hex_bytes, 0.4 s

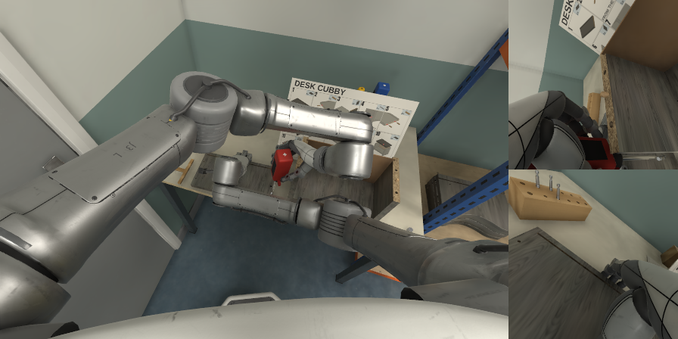R -67 768 479, -1 100 -2, 26 3 96, 104, tips 6 -38 116, 25 137 117, 7 136 118, -11 136 115. L 84 584 390, -58 81 -9, 21 5 -98, 36, tips 14 -22 134, 27 -73 135, 6 -75 135, -10 -76 131. Base. Head -5 56. Camera 1574, 0 83 56, 100 0 0

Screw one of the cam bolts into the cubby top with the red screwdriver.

8008008008008008000008008008008008008008008008008008008007D78178407F68487F2CDB800800800800800800800800800800800800800800800800800
